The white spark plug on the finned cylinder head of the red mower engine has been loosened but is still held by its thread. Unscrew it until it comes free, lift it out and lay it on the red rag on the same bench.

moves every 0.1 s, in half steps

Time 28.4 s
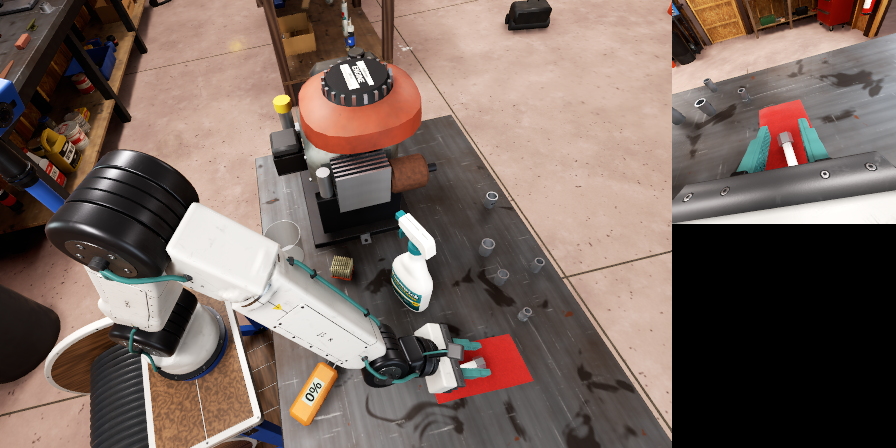C553 R551677294584553506510496401040

R473448497487514527500
R471450499489514526500
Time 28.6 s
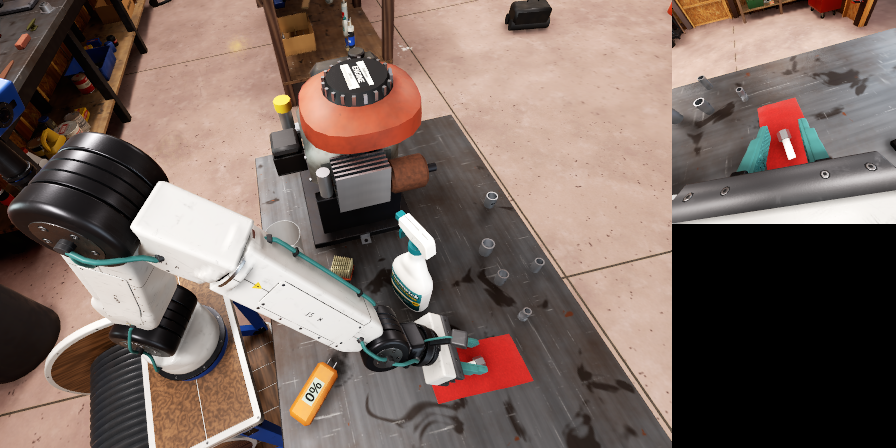C553 R548671294579562499506491401040

R473458497490514524500
R480464497491512520500
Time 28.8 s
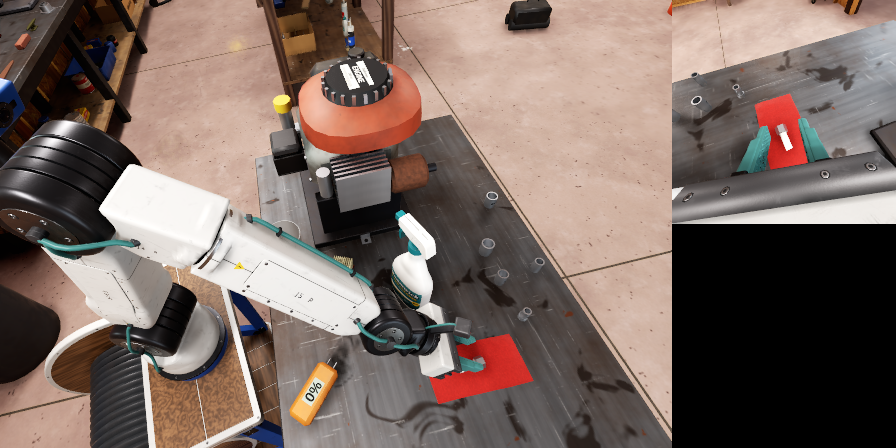C553 R545666294572569492501488401040

R485472499493510515500
R489482501497506509500
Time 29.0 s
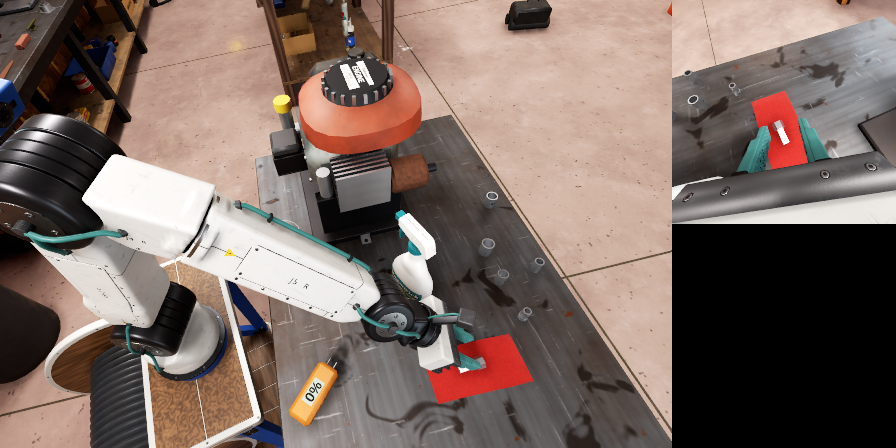C553 R543663293568573488498485401040

R494488500498504506500
hold
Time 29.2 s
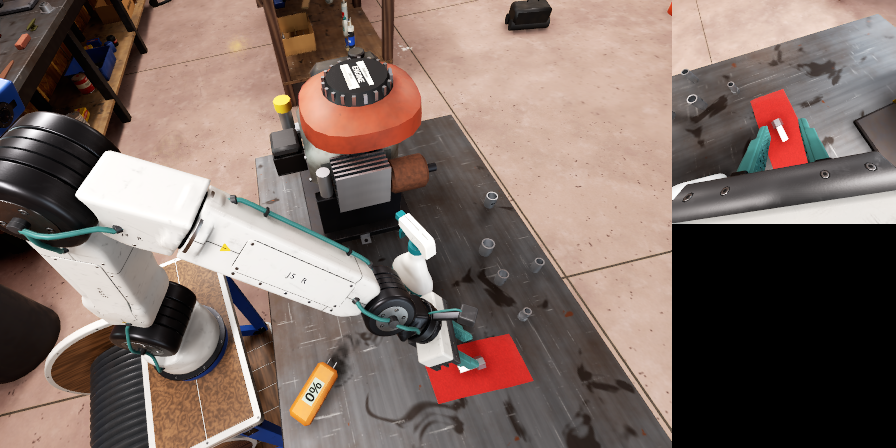C553 R542661293566574486497484401040

hold
hold
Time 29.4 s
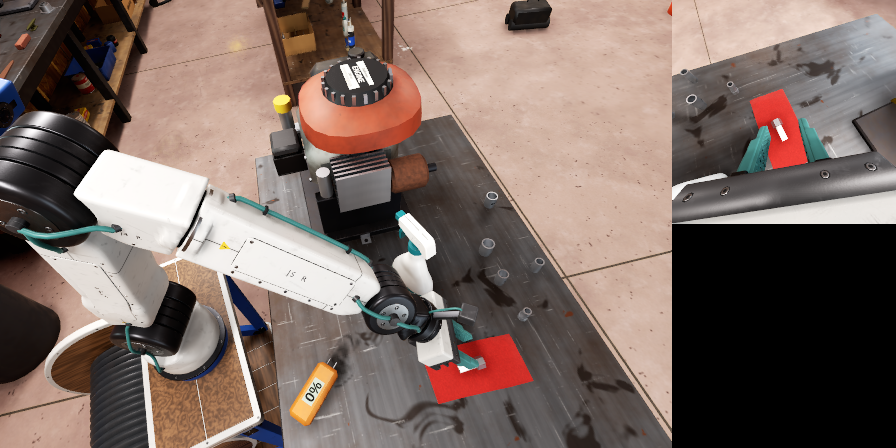C553 R542661293566574486497484401040

hold
hold
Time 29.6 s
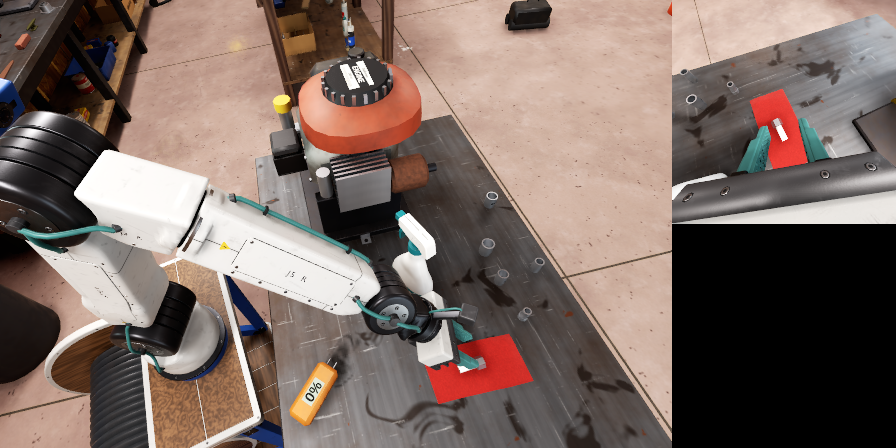C553 R542661293566574486497484401040

hold
hold
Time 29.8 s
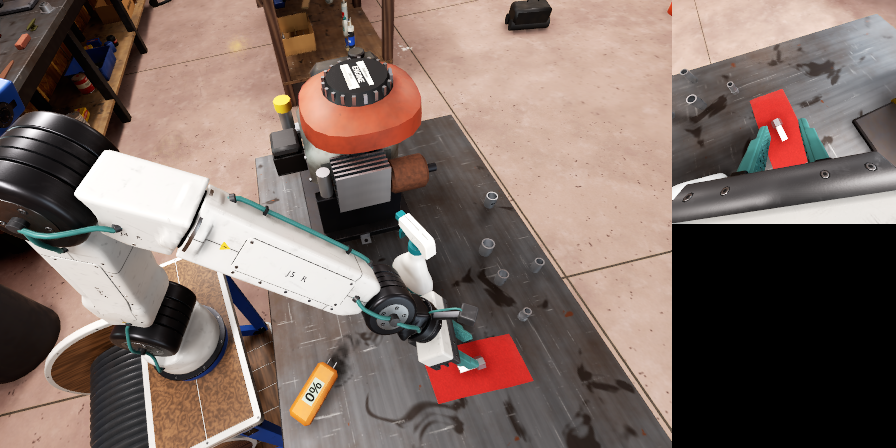C553 R542661293566574486497484401040

hold
hold
